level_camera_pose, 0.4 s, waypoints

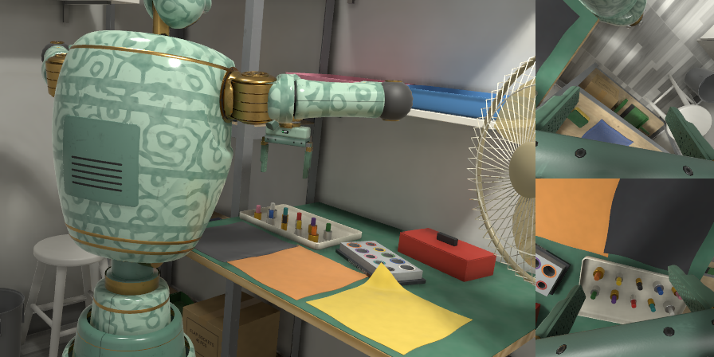R 71 314 1483, 0 100 0, -94 0 34, 106. L -323 286 1632, 0 100 0, -95 0 33, 110. Base. Camera 519, 2 22 97, 100 -8 0
R518578621500600500406500534106 L419572658500600500405500533110 B500500500

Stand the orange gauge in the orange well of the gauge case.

R538600627499600501430499572036
